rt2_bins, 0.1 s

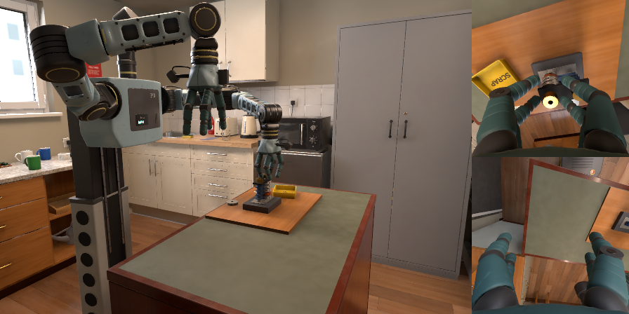R 481 -339 1200, 0 0 -100, 0 100 0, 112, tips 19 -66 131, 19 66 131, -19 66 131, -19 -66 131. L 552 95 991, 0 0 -100, -45 -89 -1, 31, tips 19 24 131, 19 -23 131, -19 -24 131, -19 23 131. Base. Camera 737 -995 1253, -27 95 -18, 96 27 -1

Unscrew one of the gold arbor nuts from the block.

0 128 128 128 128 128 128 0 128 128 128 128 128 128 128 128 128 128 128 128 128 128 128 128 128 128 185 128 128 128 128 128 128 128 128 128 128 128 128 128 128 128
